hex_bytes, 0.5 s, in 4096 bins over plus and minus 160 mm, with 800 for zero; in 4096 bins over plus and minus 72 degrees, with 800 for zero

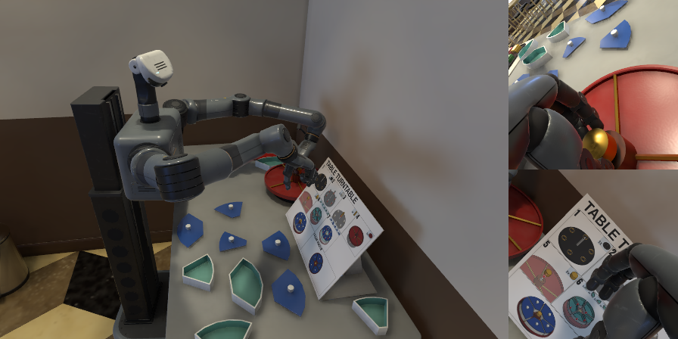R 158 588 912, 0 100 0, 91 0 42, 56, tips 17 11 124, 27 83 125, 6 83 125, -13 40 66. L 210 729 1250, -1 100 0, 61 0 79, 29, tips 16 -20 124, 25 -67 125, 6 -65 124, -14 -43 57. Base. Camera 841, 1 51 86, 100 -2 0

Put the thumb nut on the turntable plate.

7FC8027FC80080080069B8008008008008008008008008008008008008037FA80B8058074378647FF86780280F78B7FF8007807FE7FF80E8407FF800801
